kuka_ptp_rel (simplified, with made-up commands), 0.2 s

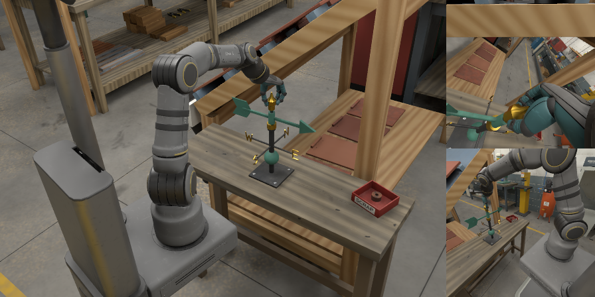R joints -40 18 -24 95 -21 40 50, 547 126 1040, -1 2 -100, 95 -31 -1, 22, tips 13 21 104, 17 56 106, 3 54 105. Torso joints 550. Base. Camera -363 -721 1758, 51 63 -58, 74 -67 -6

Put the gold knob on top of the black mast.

PTP_REL {A1 -2.07, A2 10.14, A3 -3.18, A4 -13.44, A5 2.70, A6 18.99, A7 19.66}
GRIP(7.3)
